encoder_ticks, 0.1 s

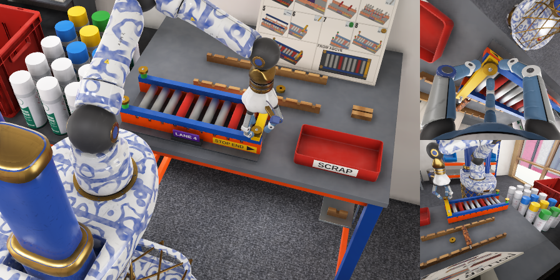R joints -9 57 -79 112 61 69 163, 352 -302 108, 0 0 -100, -20 98 0, 39, tips 0 -27 146, 24 13 146, -23 14 146. Torso joints 539. Base. Camera -529 -518 1077, 61 25 -75, 36 -93 -1
1950,2694,1148,3326,2748,2838,3907,39,0,-27,146,24,13,146,-23,14,146,539,0,0,2048

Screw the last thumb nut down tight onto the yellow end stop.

1942,2682,1125,3302,2724,2869,3899,40,0,-27,146,25,13,146,-24,15,146,539,0,0,2048
